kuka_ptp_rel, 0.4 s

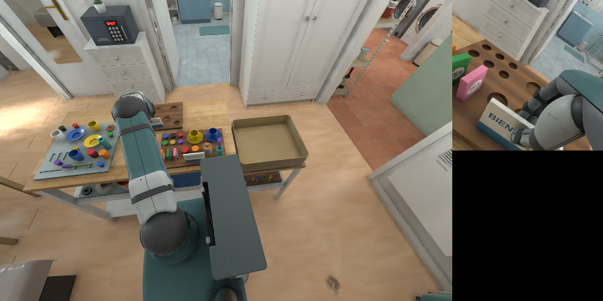R joints 77 65 67 7 17, 253 -718 886, 20 -5 -98, -1 -100 5, 11, tips 14 33 125, 21 59 125, 4 59 126. Torso joints 700. Base. Head -100 56. Camera -73 102 1641, -10 -56 -82, -98 18 0

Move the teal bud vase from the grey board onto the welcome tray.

PTP_REL {A1 -0.01, A2 -0.45, A3 0.21, A4 0.23, A5 0.00}
GRIP(13.8)
SET_middle({middle_x 0.0, middle_y 2.1, middle_z 0.0})
